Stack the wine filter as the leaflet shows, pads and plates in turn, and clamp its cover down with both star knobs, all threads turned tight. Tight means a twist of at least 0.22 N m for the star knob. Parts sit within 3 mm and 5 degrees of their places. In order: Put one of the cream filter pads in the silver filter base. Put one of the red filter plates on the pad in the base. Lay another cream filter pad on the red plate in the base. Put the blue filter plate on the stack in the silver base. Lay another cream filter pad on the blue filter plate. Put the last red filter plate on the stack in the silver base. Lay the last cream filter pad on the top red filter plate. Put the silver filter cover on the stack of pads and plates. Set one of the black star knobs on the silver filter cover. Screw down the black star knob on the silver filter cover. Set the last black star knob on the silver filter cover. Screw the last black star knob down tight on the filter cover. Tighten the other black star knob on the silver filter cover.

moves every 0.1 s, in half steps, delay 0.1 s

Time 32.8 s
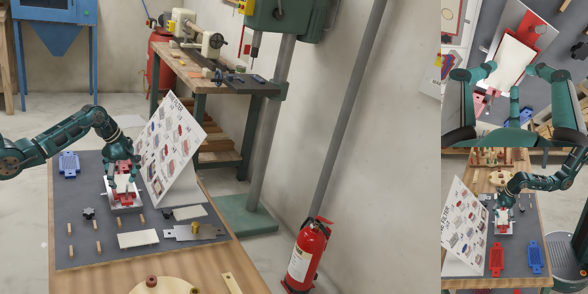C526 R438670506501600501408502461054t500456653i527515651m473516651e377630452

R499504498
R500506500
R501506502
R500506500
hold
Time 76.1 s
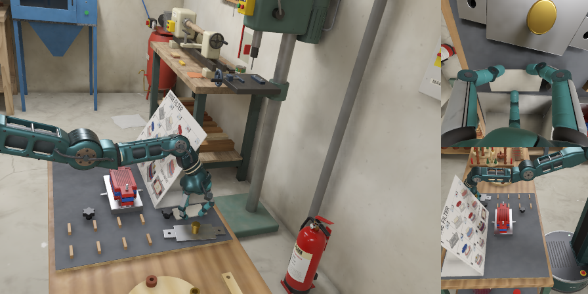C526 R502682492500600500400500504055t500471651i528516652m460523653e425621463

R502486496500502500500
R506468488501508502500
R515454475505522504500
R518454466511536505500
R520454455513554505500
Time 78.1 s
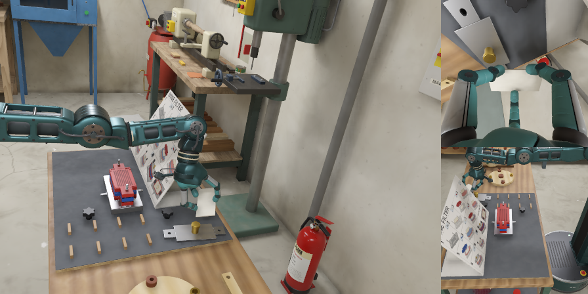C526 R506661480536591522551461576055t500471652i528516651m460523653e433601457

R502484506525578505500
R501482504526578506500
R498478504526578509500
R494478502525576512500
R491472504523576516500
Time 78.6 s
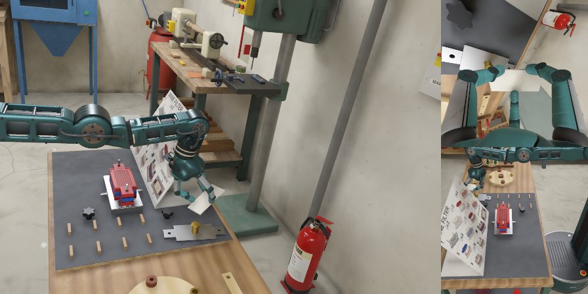C526 R506657482544589514587454516055t500471652i528516651m460523653e434600455

R486472505524576520500
R480468509521576524500
R473466514519574528500
R463462523516574530500
R454460532513572533500
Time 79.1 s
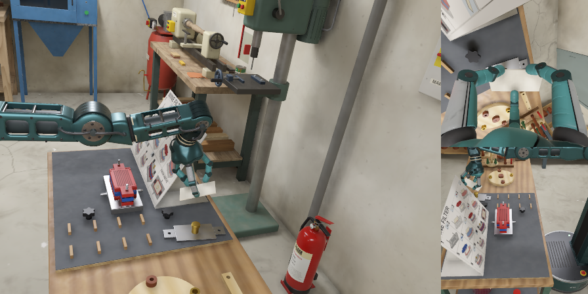C526 R501649484531595504583475450055t500471652i528516651m460523653e435597453

R442462543508570533500
R432462549503568532500
R420472560498566528500
R410482567495566525500
R400504569496562519500
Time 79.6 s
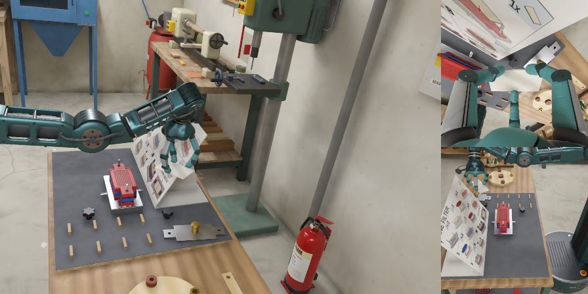C526 R484640497506600496543494410055t500471652i528516651m460523653e432605458

R395524565496558512500
R390548552499550506500
R394564537504542502500
R403572518506534498500
R419568505507526495500
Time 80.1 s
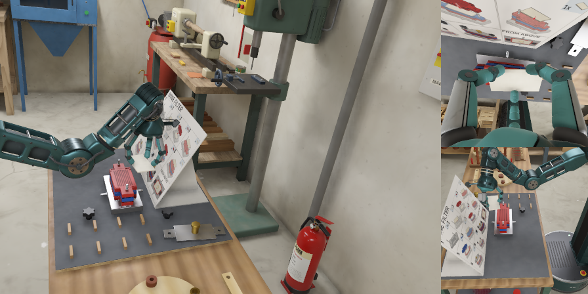C526 R457650510497600496500496400055t500471652i528516651m460523653e418631467

R442558496505516497500
R463544496503510498500
R483526497
hold
hold
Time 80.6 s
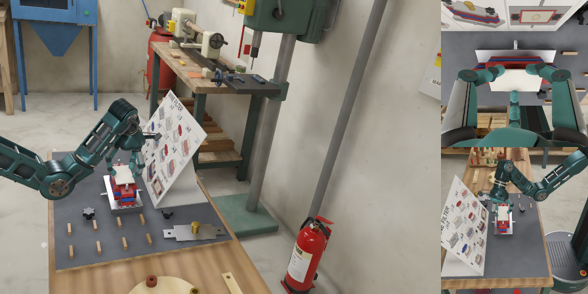C526 R445662510499600500488500401055t500471652i528516651m460523653e405649464

hold
hold
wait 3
R500502500499500503500
R502504499498500504500
R502506499498500504500
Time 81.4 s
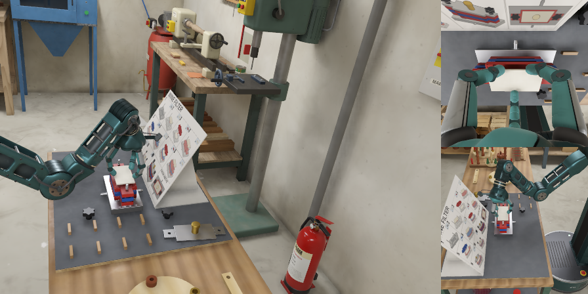C526 R445662510498600499488499401055t500471652i528516651m460523653e405649464

R503506501
R500506500
R500506500
R500506500
hold
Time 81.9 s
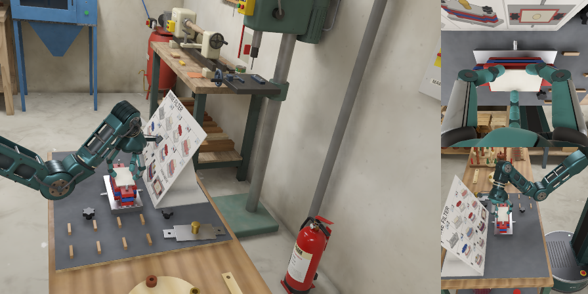C526 R446664510497600499488498401055t500471652i528516651m460523653e405649464

hold
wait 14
Rt500502499i496498499m516491497
Rt500492501i505503501m508495499
Rt500480501i515509501m499501499
R500500500501500502500t500477501i518511501m495503499
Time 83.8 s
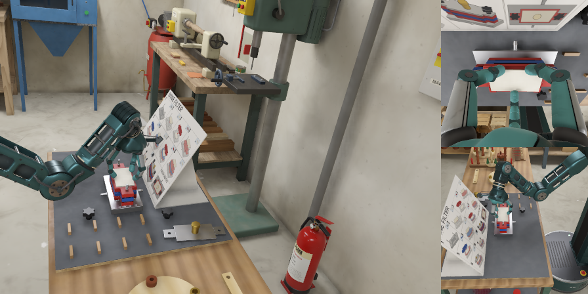C526 R446664510497600498488498401055t500470651i527516651m460523653e405649463

Rm493504499
Rm495503500
Rm498501500
hold
R500488500
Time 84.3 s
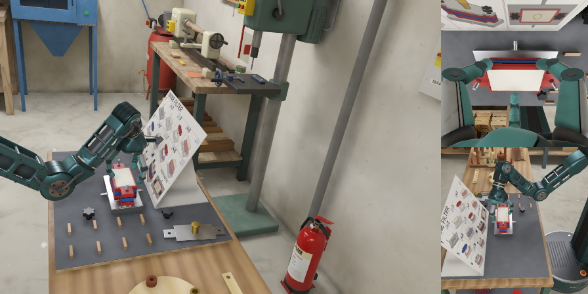C526 R446664510496600499488499401088t500448652i545526652m454526652e405649463

R500468500
R500464500
R500478500
hold
hold
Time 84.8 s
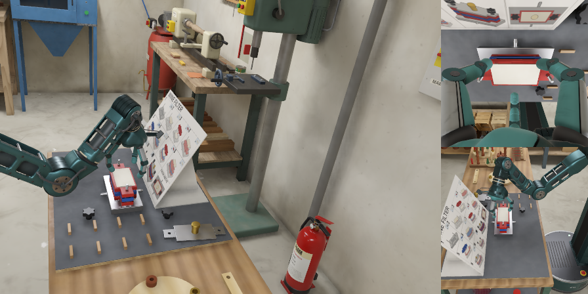C526 R446659510496600499488499401088t500448652i545526652m454526652e407646465

hold
R516488489500508500500t500506500i495497500m505497500
R537476472500516500500t500511500i490494500m510494500
R561470451500528500500t500512500i490494500m510494500
R579472436500536500500t500512500i490494500m510494500
R590472423500544500500t500512500i490494500m510494500
